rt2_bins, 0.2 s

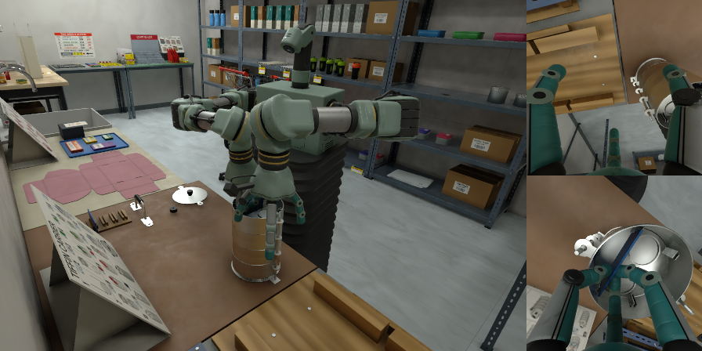R 453 100 1050, -16 0 -99, 20 98 -3, 4, tips 0 -12 147, 7 6 146, -7 5 147. L 573 257 1109, 0 0 -100, 8 -100 0, 142, tips 0 81 147, 70 -40 146, -70 -41 146. Base. Camera 1037 555 1499, -74 -51 -43, -58 81 4

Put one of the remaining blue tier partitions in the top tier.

0 128 127 149 128 128 135 232 128 124 128 132 130 128 124 130 128 128 128 128 128 128 128 1 128 128 128 128 128 128 128 128 128 128 128 128
